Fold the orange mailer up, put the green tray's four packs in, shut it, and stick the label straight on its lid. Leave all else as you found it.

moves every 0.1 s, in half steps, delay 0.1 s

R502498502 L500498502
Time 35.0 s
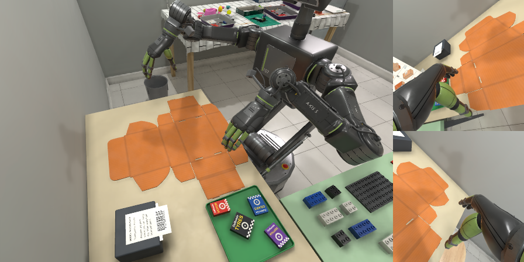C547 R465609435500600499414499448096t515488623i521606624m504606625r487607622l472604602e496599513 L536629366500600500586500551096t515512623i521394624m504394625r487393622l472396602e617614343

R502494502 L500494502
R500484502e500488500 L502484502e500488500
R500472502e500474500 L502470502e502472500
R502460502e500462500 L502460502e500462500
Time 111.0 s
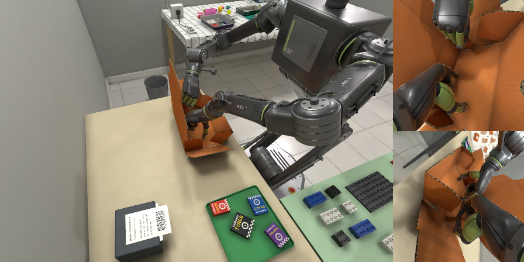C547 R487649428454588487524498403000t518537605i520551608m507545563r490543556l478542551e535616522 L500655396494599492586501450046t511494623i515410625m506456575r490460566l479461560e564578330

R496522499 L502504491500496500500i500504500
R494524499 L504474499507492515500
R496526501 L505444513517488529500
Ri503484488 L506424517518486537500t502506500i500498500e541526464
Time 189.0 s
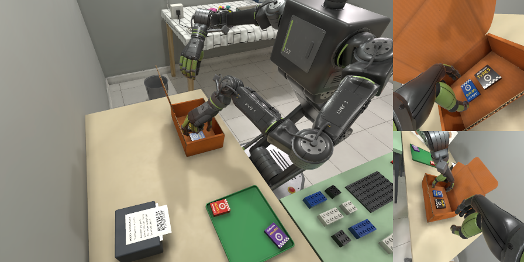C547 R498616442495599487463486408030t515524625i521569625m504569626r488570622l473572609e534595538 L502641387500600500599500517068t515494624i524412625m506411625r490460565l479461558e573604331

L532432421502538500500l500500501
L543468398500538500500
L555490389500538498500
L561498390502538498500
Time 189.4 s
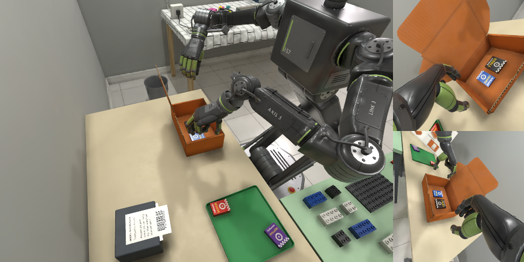C547 R498616442495599487463486408030t515524625i521569625m504569626r488570622l473572609e534595538 L511629366500600500599500485067t515494624i524412625m506412626r490460566l479461559e592591312

L564500391502538500500
L566500393500538500500
L567498397500538500500
L568498399500538500500
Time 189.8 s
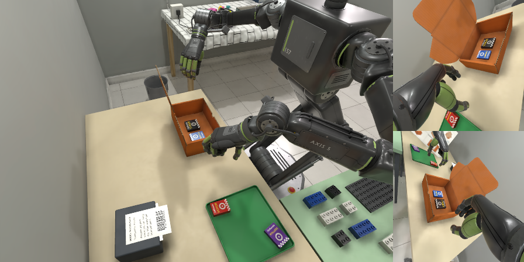C547 R498616442495599487463486408030t515524625i521569625m504569626r488570622l473572609e534595538 L523629346500600500592500461067t515494624i524412625m506412626r490460566l479461559e611586305

L569500398500538500500
L571502398500538498500
L571504398500538498500
L570508400500540500500
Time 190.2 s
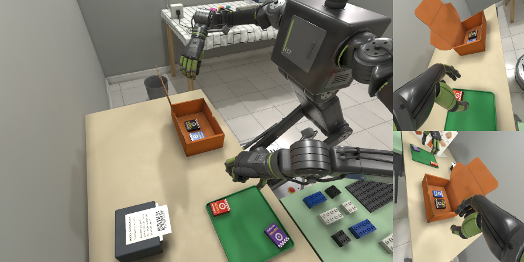C547 R498616442495599487463486408030t515524625i521569625m504569626r488570622l473572609e534595538 L539630321500600500576500435067t515494624i524412625m506412626r490460566l479461559e630579303

L568516403500540500500
L565530407500536498500
L556554420500522498500
L544568441
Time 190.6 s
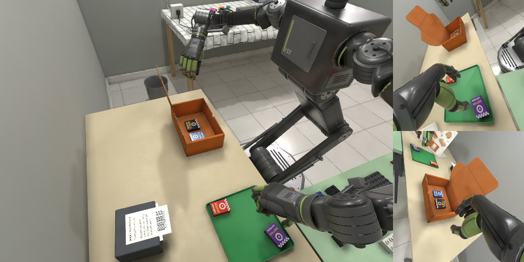C547 R498616441495599487463486408030t515524625i521569625m504569626r488570622l473572609e534595538 L551635303500600501560501420067t515494624i524412625m506412626r490460566l479461559e633579303

L526546470
hold
L502498502
hold
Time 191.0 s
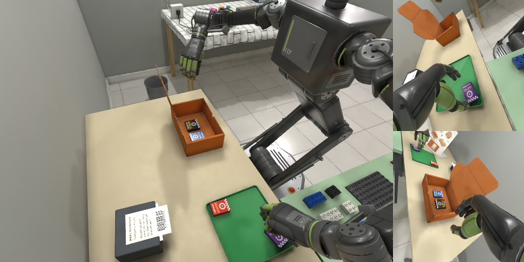C547 R498616441495599487463486408030t515524625i521569625m504569626r488570622l473572609e534595538 L556643296501600501558500419067t515494624i524412625m506412626r490460566l479461559e633581304

L502502502t500501500i500499500m500499500
L502522500
L506540499500498500500e494504499
L504536499
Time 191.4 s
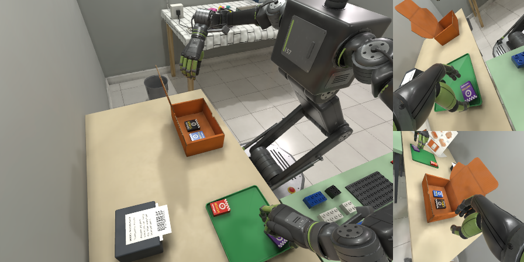C547 R498616441495599487463486408030t515524625i521569625m504569626r488570622l473572609e534595538 L556647296501600501558500419068t515495624i524412625m506411626r490460566l479461559e633581304

L502522500
L501518504
L501514504
L498508509
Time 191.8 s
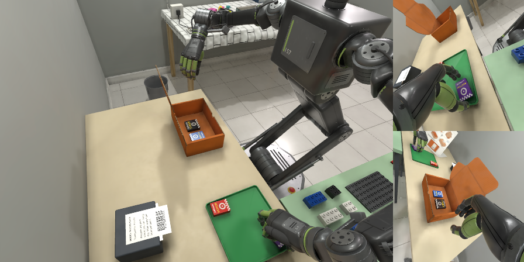C547 R498616441495599487463486408030t515524625i521569625m504569626r488570622l473572609e534595538 L556653296501600501559500419068t515495624i524412625m506411626r490460566l479461559e631583304

L493502514
L493502514
L496504509t501498500
L497506507
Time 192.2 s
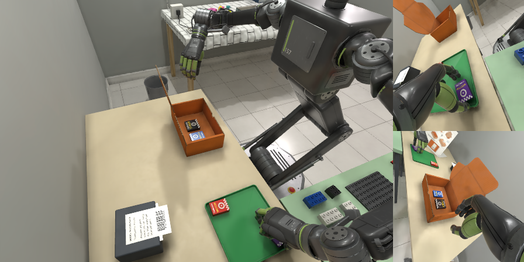C547 R498616442495599487463486408030t515524625i521569625m504569626r488570622l473572609e534595538 L555654298501600500559500419072t515498624i524412625m506411625r490460566l479461559e631583304

L497506507t501496501
L499506506t501494501
hold
Lt500491501
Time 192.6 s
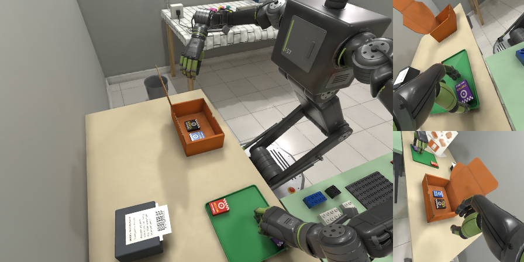C547 R498616442495599487463486408030t515524625i521569625m504569626r488570622l473572609e534595538 L554654298501600499559499419074t515500624i524412625m506411626r490460566l479461559e631583304

Lt501490501
Lt500496501i500505500m500505500
Lt500498500
Lt500499500i500505500m501505500
Lt500499500i500505500m501505500
Li500505500m500505500
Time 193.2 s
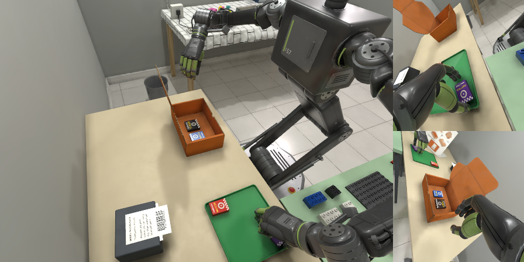C547 R498616442495599487463486408030t515524625i521569625m504569626r488570622l473572609e534595538 L554654298501600499559499419069t515500624i524416625m506416626r490460566l479461559e631583304

Li500505500m500505500
Li500505500m500506500
Li500505500m500505500
Li500505500m500506500
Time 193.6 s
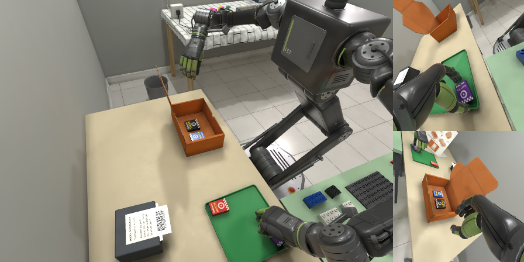C547 R498616442495599487463486408030t515524625i521569625m504569626r488570622l473572609e534595538 L554654299501600499559499419063t515501624i524423626m506423626r490460566l479461559e631583304

Li500505500m500506500
Li500505500m500506500
Li500505500m500506500
Li500506500m500506500
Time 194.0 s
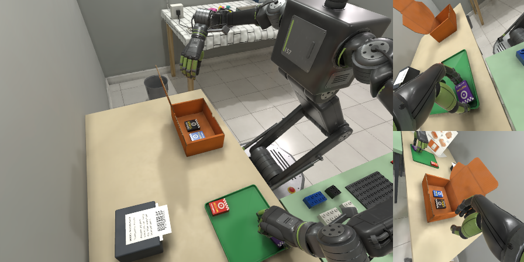C547 R498616442495599487463486408030t515524625i521569625m504569626r488570622l473572609e534595538 L554654299501600499559499419055t515501624i524430626m506431626r490460566l479461559e631583304

Li500506500m500501500
Lt500497500i500501499m500502499
Lt500490501i500502499m500504498
Lt501485501i499505499m500507498r500500497l500500497
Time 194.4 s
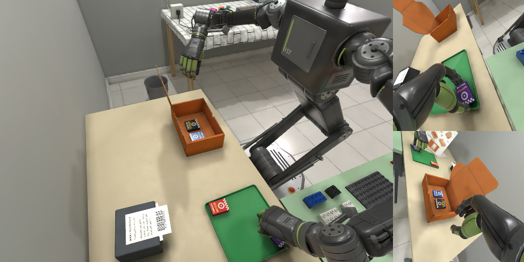C547 R498616442495599487463486408030t515524625i521569625m504569626r488570622l473572609e534595538 L554654299501600499559499419053t515501624i524433626m506433626r490460566l479461559e631584304

Lt501481500i499507498m499508497l501500497
Lr500500497
Lr500500497l501499498
Lm500507498l500500498
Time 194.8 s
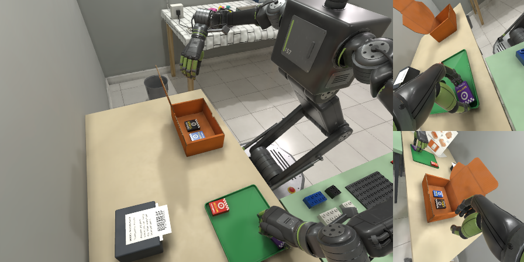C547 R498616442495599487463486408030t515524625i521569625m504569626r488570622l473572609e534595538 L554654298501600499559499419050t515500624i524434625m506435625r490460563l479461557e631583304

Lr500500497l500500498
Li499507499r500500497l500500498
hold
Lt500482500r500499498l500499498
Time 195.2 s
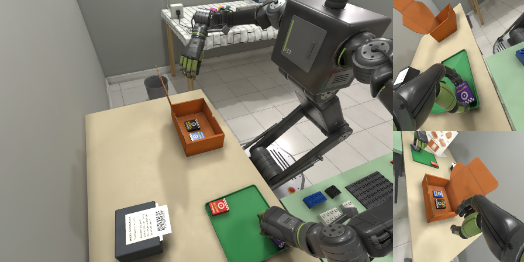C547 R498616442495599487463486408030t515524625i521569625m504569626r488570622l473572609e534595538 L554654298501600499559499419050t515500624i524434625m506434625r490460559l479460554e631583304

hold
L499496506
L490456521502498502500r499499499l500499499
L480416537502492502500
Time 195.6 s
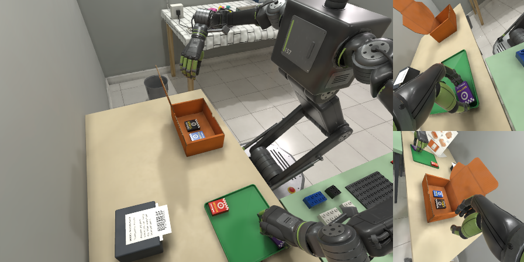C547 R498616441495599487463486408030t515524625i521569625m504569626r488570622l473572609e534595538 L553651300501600500560499420035t515489624i523438625m506439624r490459557l478459552e631582304

L466410561500480502500t501486499i500509499m500509499r499499499l500499499
L455426584500468500500t501490499i500509499m500509499r500499499
L451448591500464500500t500496500i501501501m500501502r500501509l501503508
L468472556500476502500t499497501i501500502m500501502r500502510
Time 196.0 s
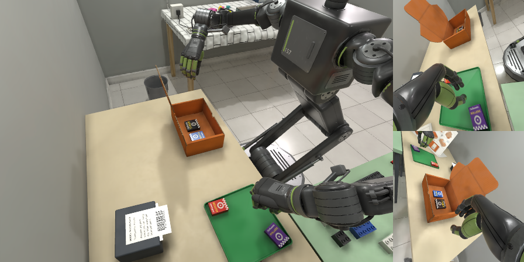C547 R498616442495599487463486408030t515524625i521569625m504569626r488570622l473572609e534595538 L546636313501600500572499431013t516476623i523447624m506448623r490458557l478458551e634579304

Lt499497501i501501502m500502502
Lt500494500i500504500l500500502
L502498500500500500500t500492500i500504499
Lt500493500
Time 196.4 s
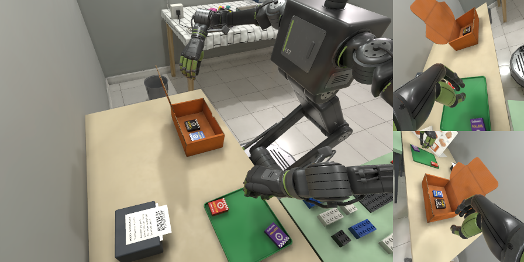C547 R498616441495599487463486408030t515524625i521569625m504569626r488570622l473572609e534595538 L543634318500600500577500436008t515472624i524448625m506449626r490460566l479461559e634578304

Lt500494500i500501500
L505498497500502500500t500505500i500486500m500484500
L516500482500506500500t500518500i501473501m500472500
L524504468500510500500t500527500i500468500m500469500
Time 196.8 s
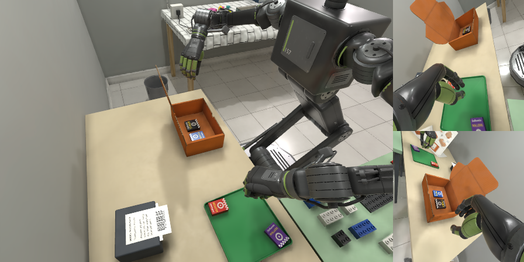C547 R498616442495599487463486408030t515524625i521569625m504569626r488570622l473572609e534595538 L544634316501600500576499434022t515473625i524436626m506434626r490460566l479461559e634578304

L527506463500512500500i499477500m500478500
L527506463500512500500
L527506463500510500500
L525510466500510500500
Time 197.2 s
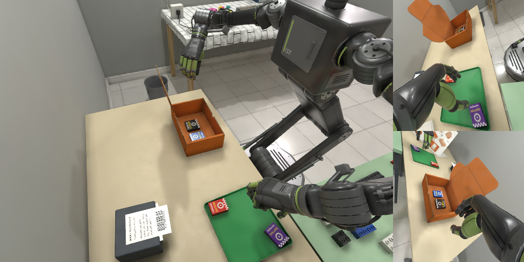C547 R498616441495599487463486408030t515524625i521569625m504569626r488570622l473572609e534595538 L549636309500600500570500429064t515493624i524414626m506413626r490460566l479461559e636578304

L526512468500512500500
L526514468500512500500
L524518468500510500500
L521524473500510500500
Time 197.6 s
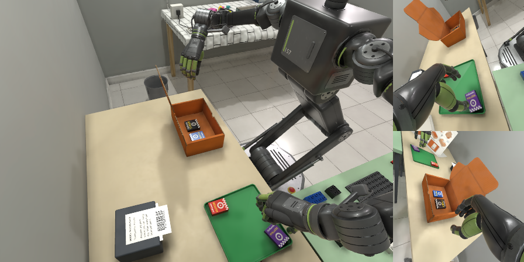C547 R498616441495599487463486408030t515524625i521569625m504569626r488570622l472572609e534595538 L554639301500600500564500423066t515494624i523413626m506413626r490460566l479461559e636578304

L516532480498512500500
L511528487500510500500
L507514494
L502502500
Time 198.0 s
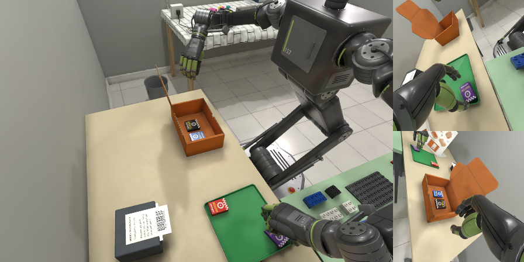C547 R498616441495599487463486408030t515524625i521569625m504569626r488570622l473572609e534595538 L557646297500600501559501419066t515494624i523413626m506413626r490460566l479461559e634580304

L500498502498500500500
hold
hold
L500508502
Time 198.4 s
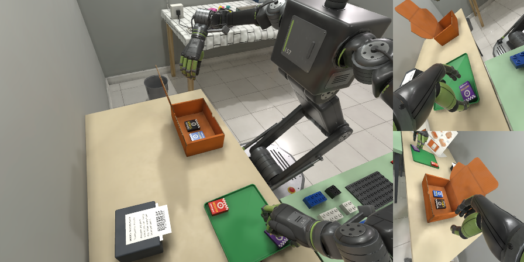C547 R498616441495599487463486408030t515524625i521569625m504569626r488570622l473572609e534595538 L557646297500600500559500419066t515494624i524413626m506413626r490460566l479461559e634580304

L498518502
L498524502
L498522500
L500516500
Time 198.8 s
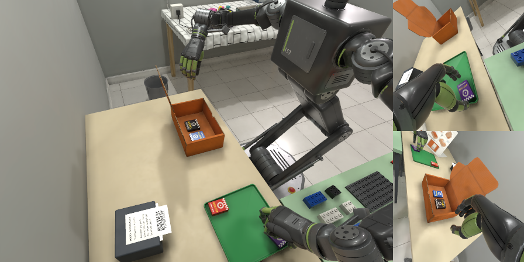C547 R498616441495599487463486408030t515524625i521569625m504569626r488570622l473572609e534595538 L556651296500600500559500419066t515494624i523413626m506413626r490460566l479461559e633582304

L500508502
L494502512
L488498521
L483498526
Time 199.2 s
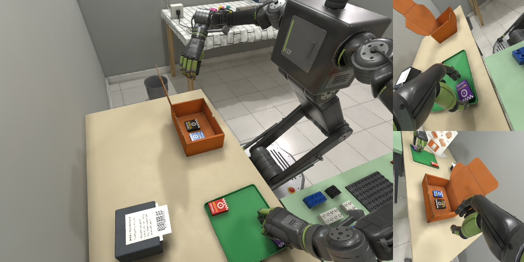C547 R498616441495599487463486408030t515524625i521569625m504569626r488570622l473572609e534595538 L555652298500600500559500419066t515494624i524413626m506413626r490460566l479461559e632583304

L485498524
L491500516
L497502507
L499504504
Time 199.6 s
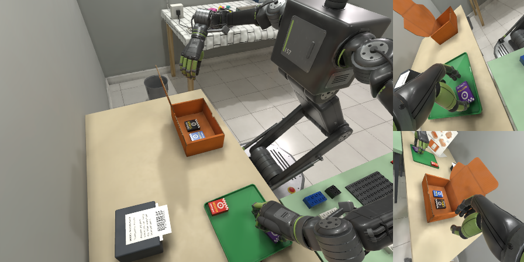C547 R498616442495599487463486408030t515524625i521569625m504569626r488570622l473572609e534595538 L553653302500600500559500419066t515494624i524413626m506413626r490460566l479461559e631584304

L500506502
L500506502
hold
Lt500498500
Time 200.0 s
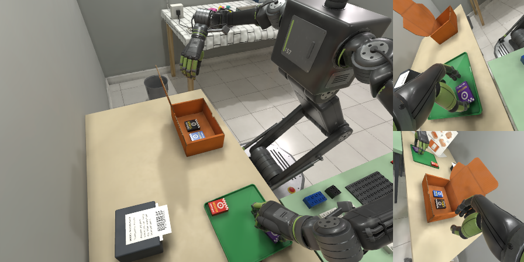C547 R498616442495599487463486408030t515524625i521569625m504569626r488570622l473572609e534595538 L552653302500600499559500419067t515495624i524413626m506413626r490460566l479461559e631584304

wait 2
L502498502
L504494501t499497501
L505496497
L505498495
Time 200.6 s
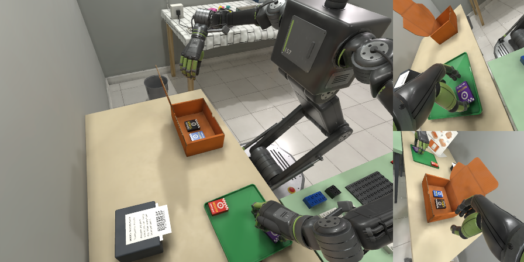C547 R498616441495599487463486408030t515524625i521569625m504569626r488570622l473572609e534595538 L553652301500600500559500419065t515493625i524413626m506413626r490460566l479461559e631584304

L503502497t500499500
L504508499
L502510502t500501500
L502512502t500501500
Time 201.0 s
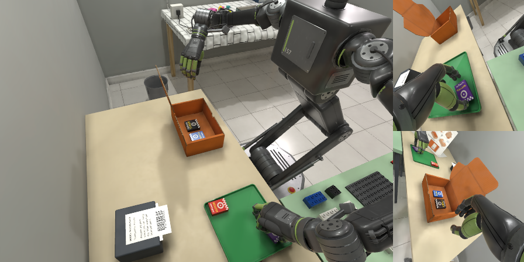C547 R498616442495599487463486408030t515524625i521569625m504569626r488570622l473572609e534595538 L553653301500600500559500419064t515492625i524413626m506413626r490460566l479461559e631584304

hold
hold
hold
L500498502
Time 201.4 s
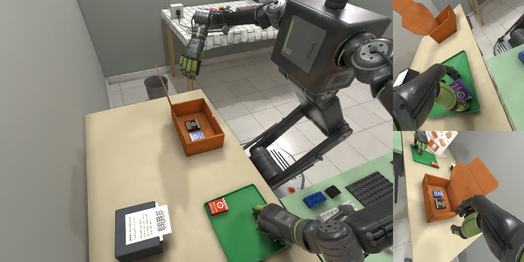C547 R498616441495599487463486408030t515524625i521569625m504569626r488570622l473572609e534595538 L553655301500600500559500419065t515494625i524413626m506413626r490460566l479461559e631585304

Lm500501500
Lt500496500i500503500m500505500
L499498504
L497498507i500504500m500505500
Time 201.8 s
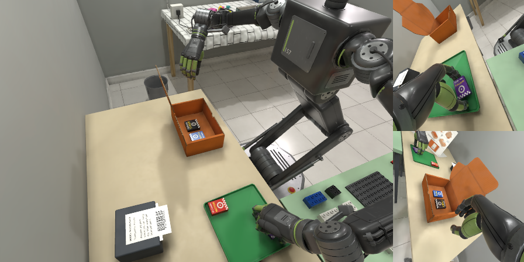C547 R498616441495599487463486408030t515524625i521569625m504569626r488570622l473572609e534595538 L553655301500600500559500419061t515491625i523415626m506415626r490460566l479461559e631585304

Lt500496500i500504500m500505500
L499498504i500504500m500505500
Lt500496500i500504500m500505500
Lt500501500i500505500m500500499
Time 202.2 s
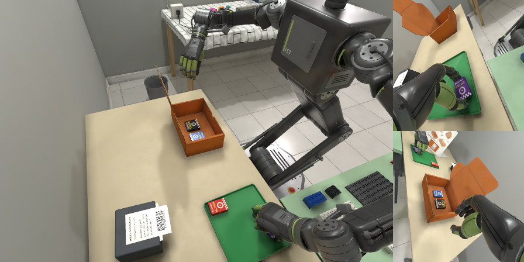C547 R498616442495599487463486408030t515524625i521569625m504569626r488570622l473572609e534595538 L552655302500600500559500419054t515489625i523420626m506421626r490460566l479461559e631585304

Li500505500m500499500
Lt500495499i500501499m500503499r500500499
Lt501488499i500503499m500506499r500500497l500499498
L496466511500498500500t501483498i499505499m500508498l501500497
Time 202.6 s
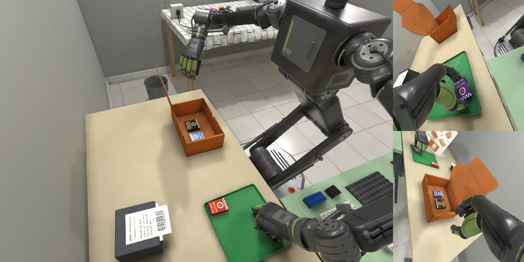C547 R498616441495599487463486408030t515524625i521569625m504569626r488570622l473572609e534595538 L552655301500600500559500419052t515488624i524421625m506421625r490460565l478461559e631585304

L486418530500494500500t501485499i499507500m500507499r500500497l501499497
L471400554500484500500t501485498i499508499m500509498r500500497l501499498
L456416579500468500500r500500497l501500498
L444438599500458500500r500500497l500500498e502482498
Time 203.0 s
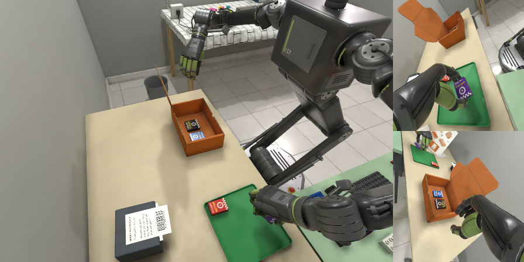C547 R498616441495599487463486408030t515524625i521569625m504569626r488570622l473572609e534595538 L547638312500600500569500427051t515488624i523422625m506422625r490460561l479460555e634580304

L440454606500456500500
L434466609500456502500m500508499r500499497l500500498
L430476610500456502500
L428482608502456502500r500499498l500499498
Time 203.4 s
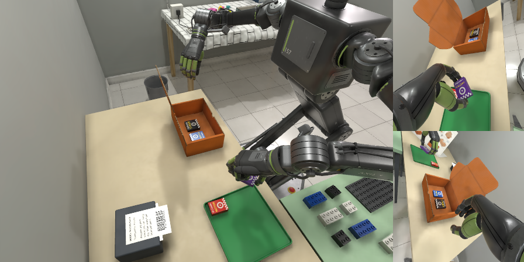C547 R498616442495599487463486408030t515524625i521569625m504569626r488570622l473572609e534595538 L533631335500600499588499453051t515488624i523422625m507422625r490459558l479460553e626581303

L426488607502456502500
L427492606500454500500
L428494608500454500500r500499499l500499499
L431496612500454502500e368530550
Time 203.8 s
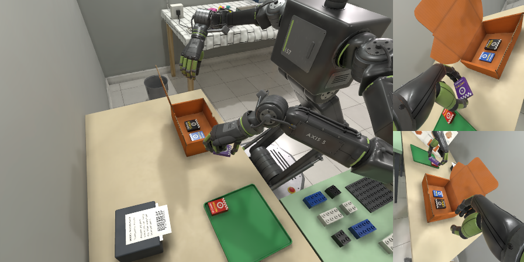C547 R498616442495599487463486408030t515524625i521569625m504569626r488570622l473572609e534595538 L519629355501600500598499479051t515488624i523422625m507422625r490459557l478459552e609588306

L435496613498454502500e365526567
L444496615498456500500r500499499
L451498620500456500500
L457508618500462502500
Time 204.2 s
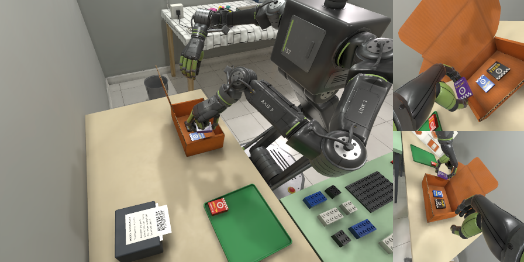C547 R498616442495599487463486408030t515524625i521569625m504569626r488570622l473572609e534594538 L504629383500600500599500516051t515488624i523422625m507422625r490458556l478458551e574596326

L463526617500470502500e412520610
L472558594500482500500
L481590564
L492588530
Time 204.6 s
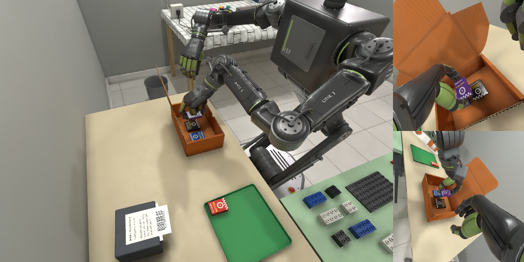C547 R498616442495599487463486408030t515524625i521569625m504569626r488570622l473572609e534595538 L497638402500600500595500531051t515488624i523422625m507422625r490457556l478458551e562599343

L500558508
L504534499500500502500
L504528499
L503520497
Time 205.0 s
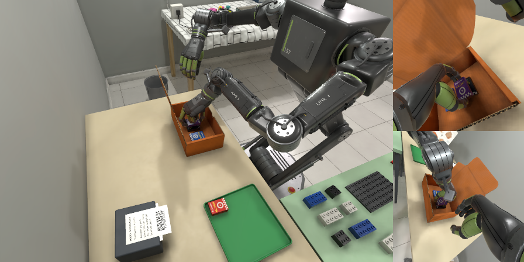C547 R498616442495599487463486408030t515524625i521569625m504569626r488570622l473572609e534595538 L497650405500600500595500531051t515488624i523422625m507422625r490457556l478458551e562606347

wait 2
Lt500485498
Lt500493500i500503500m500504499
Lt500501500i500499500m500499500
Lt500502500i500498500m500497500
L502500500t500504500i500496500m500496500
